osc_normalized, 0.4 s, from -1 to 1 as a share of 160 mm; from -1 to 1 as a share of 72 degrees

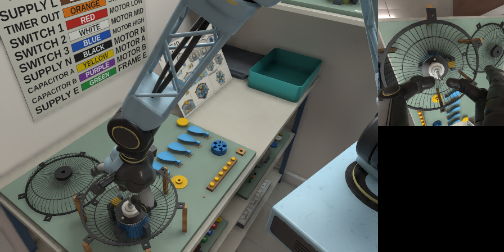R 461 403 158, 25 4 -97, 96 14 25, 22, tips 0 -24 158, 30 106 171, 0 21 160, -30 106 170. Base. Camera 0 584 763, 61 -49 -63, -61 -79 2

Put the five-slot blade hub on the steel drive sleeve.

[0.084, -0.405, 0.128, -0.002, 0.023, 0.033, 0.27, 0.000, -0.084, 0.052, 0.000, 0.058, -0.047, 0.000, 0.073, 0.037, 0.000, 0.060, -0.045, 0.000, 0.000, 0.000]
